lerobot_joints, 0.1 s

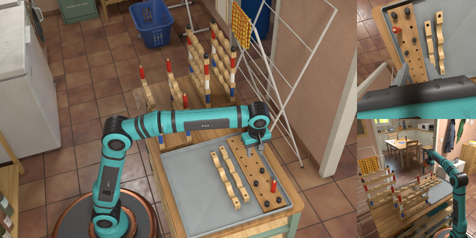R joints -3 12 76 0 91 -106, 780 33 1043, 0 0 -100, -95 -32 0, 42. Base. Camera 610 -987 2300, -9 70 -71, 100 4 -8
{"j1.pos": -2.6, "j2.pos": 12.2, "j3.pos": 76.3, "j4.pos": 0.3, "j5.pos": 91.4, "j6.pos": -106.1, "grip.pos": 38, "forward.pos": 0.0, "left.pos": 0.0, "turn_left.pos": 0.0}

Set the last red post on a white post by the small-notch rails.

{"j1.pos": 0.4, "j2.pos": 16.5, "j3.pos": 73.8, "j4.pos": 0.1, "j5.pos": 89.5, "j6.pos": -109.1, "grip.pos": 38, "forward.pos": 0.0, "left.pos": 0.0, "turn_left.pos": 0.0}
